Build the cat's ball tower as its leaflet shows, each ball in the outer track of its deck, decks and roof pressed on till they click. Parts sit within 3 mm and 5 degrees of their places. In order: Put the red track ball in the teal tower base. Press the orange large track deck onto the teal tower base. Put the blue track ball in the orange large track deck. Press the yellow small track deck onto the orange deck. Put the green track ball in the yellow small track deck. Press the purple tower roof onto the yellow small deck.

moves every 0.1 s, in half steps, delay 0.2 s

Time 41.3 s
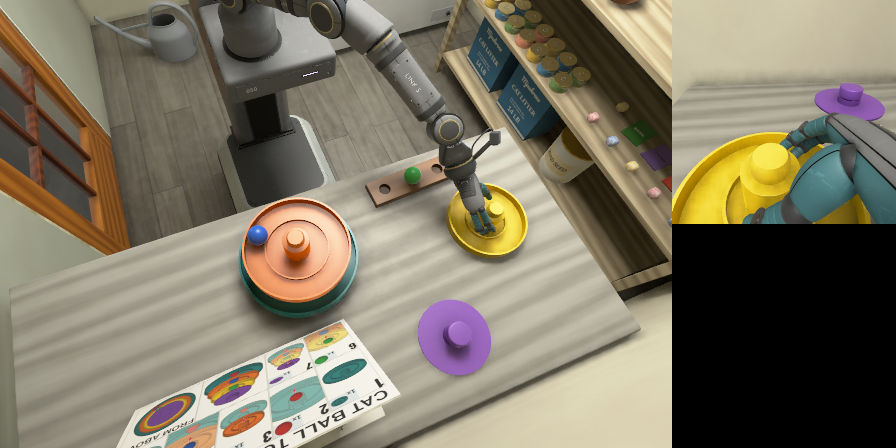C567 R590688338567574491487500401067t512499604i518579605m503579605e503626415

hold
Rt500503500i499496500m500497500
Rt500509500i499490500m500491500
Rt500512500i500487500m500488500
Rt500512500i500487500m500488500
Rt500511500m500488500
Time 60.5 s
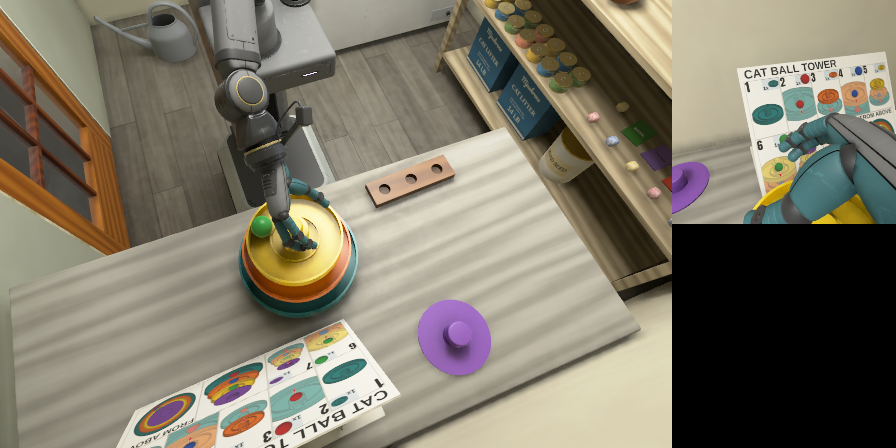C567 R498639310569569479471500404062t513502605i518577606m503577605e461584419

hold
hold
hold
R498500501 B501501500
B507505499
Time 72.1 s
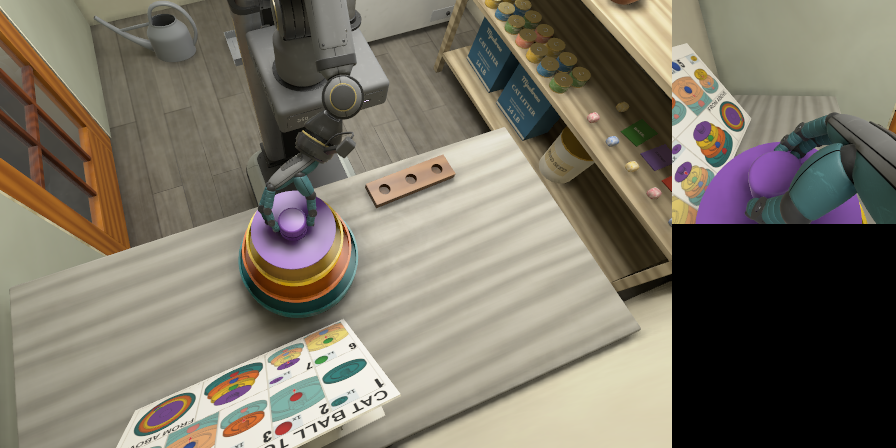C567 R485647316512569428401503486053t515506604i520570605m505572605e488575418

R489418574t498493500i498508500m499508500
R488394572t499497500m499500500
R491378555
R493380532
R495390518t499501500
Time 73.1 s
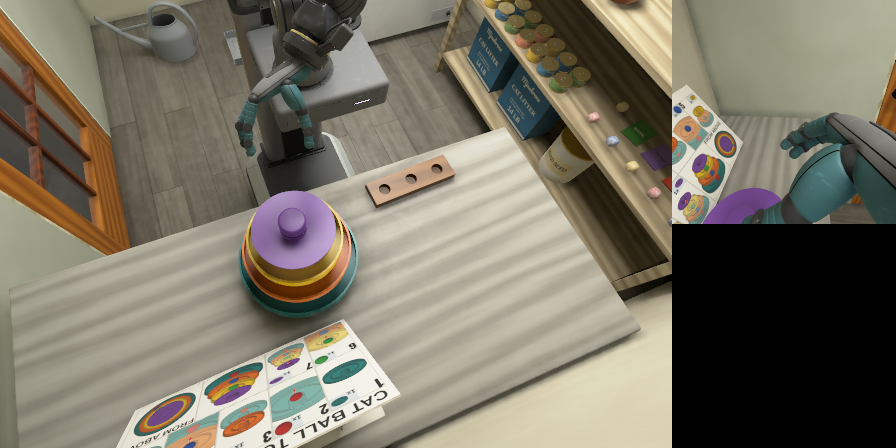C567 R483613330512569429401503486070t513498604i518581605m503581605e480574443

hold
R499500498
hold
hold
hold
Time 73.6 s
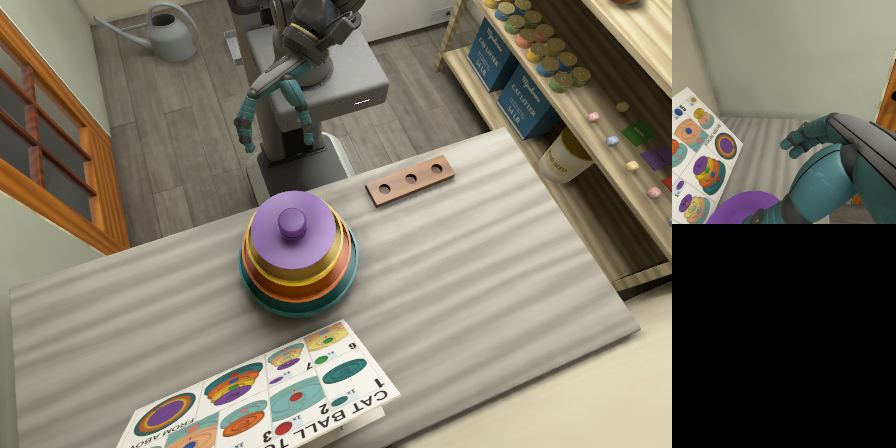C567 R483613330512569429401503486070t513498604i518581605m503581605e480574443

hold
hold
hold
hold
hold
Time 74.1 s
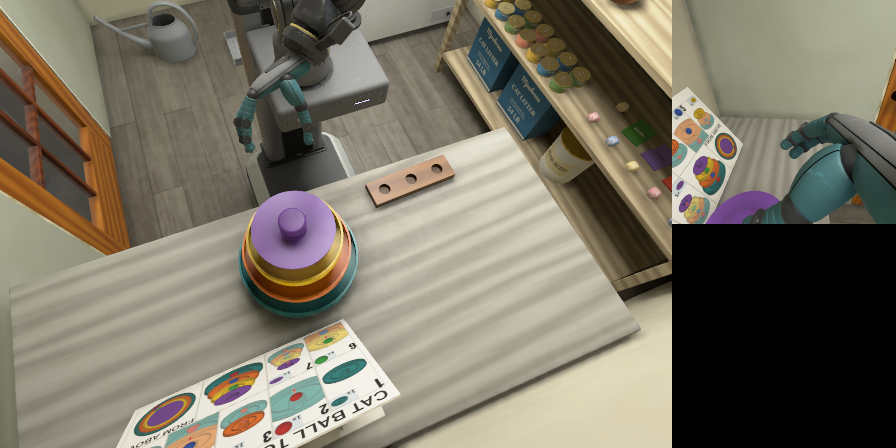C567 R483613330512569428401503486070t513498604i518581605m503581605e480574443

done
